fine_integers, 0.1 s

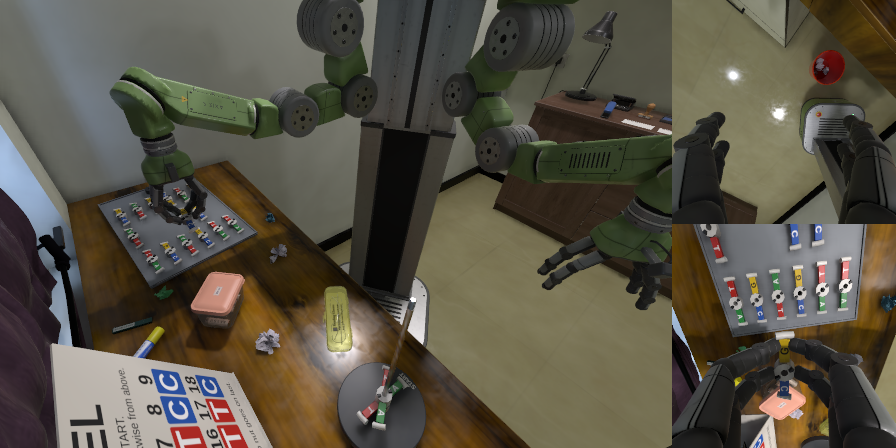R 392 -444 152, 4 5 -100, -80 60 0, 5, tips 18 -10 145, 18 12 145, -18 17 145, -18 -17 145. L 359 389 156, 0 0 -100, 0 -100 0, 126, tips 18 74 147, 18 -74 147, -18 -74 147, -18 74 147. Base. Camera 840 27 579, -76 -19 -63, -27 96 3
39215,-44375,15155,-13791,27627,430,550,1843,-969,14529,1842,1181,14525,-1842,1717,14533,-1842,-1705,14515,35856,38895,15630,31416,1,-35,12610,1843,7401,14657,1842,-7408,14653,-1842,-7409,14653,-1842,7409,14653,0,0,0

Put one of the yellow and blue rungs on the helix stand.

44367,-40457,17385,-13238,27719,518,0,1841,1318,13221,1842,-2022,12623,-1842,-1635,12802,-1842,1495,12817,35854,38899,15626,31407,1,-16,12610,1843,7401,14657,1842,-7409,14653,-1842,-7409,14653,-1842,7409,14653,-7,-16,1
